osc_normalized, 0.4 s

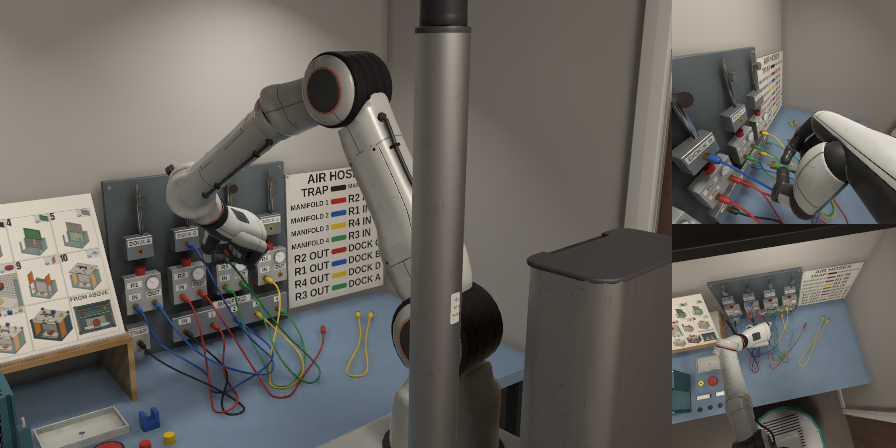R 738 -54 243, 54 -5 -84, -7 -100 1, 0, tips 25 52 155, 26 78 157, 9 64 89, -15 61 79, -31 59 72. Base. Camera -507 652 689, 75 -61 -25, -63 -77 -1

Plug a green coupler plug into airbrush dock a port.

[0.295, 0.512, 0.047, 0.000, 0.000, 0.000, 1.00, 0.000, 0.000, 0.000, 0.000, 0.000, 0.000, 0.000, 0.000, 0.000, 0.000, 0.000, 0.000, 0.000, 0.000, 0.000, 0.000, 0.000, 0.000]
